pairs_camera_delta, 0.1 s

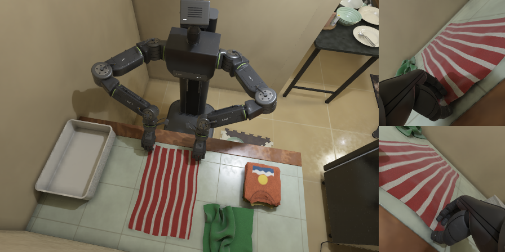R -195 107 1108, -2 47 88, -18 86 -47, 20, tips 12 21 105, 18 54 106, 3 54 105, -10 53 103, -23 56 92. L 34 148 1093, -3 47 88, 19 -86 47, 21, tips 12 -21 105, 18 -54 105, 3 -55 105, -11 -54 102, -23 -56 92. Base. Camera 1909, 2 -46 -89

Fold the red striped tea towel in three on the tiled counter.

R: position x=-1 y=+5 z=+0 rotation rx=-0.1 ry=+0.0 rz=+0.1 grip=-13 thumb thumb_x=+0 thumb_y=+8 thumb_z=-1 index index_x=+0 index_y=-6 index_z=+0 middle middle_x=+0 middle_y=-5 middle_z=+0 ring ring_x=+0 ring_y=-6 ring_z=+0 little little_x=+0 little_y=-5 little_z=+0 | L: position x=-1 y=+5 z=+0 rotation rx=+0.0 ry=+0.1 rz=+0.0 grip=-18 thumb thumb_x=+0 thumb_y=-6 thumb_z=+0 index index_x=+0 index_y=+6 index_z=+0 middle middle_x=+0 middle_y=+4 middle_z=+1 ring ring_x=+0 ring_y=+6 ring_z=+0 little little_x=+0 little_y=+5 little_z=+0 | base forward=+0 left=+0 turn_left=+0.0
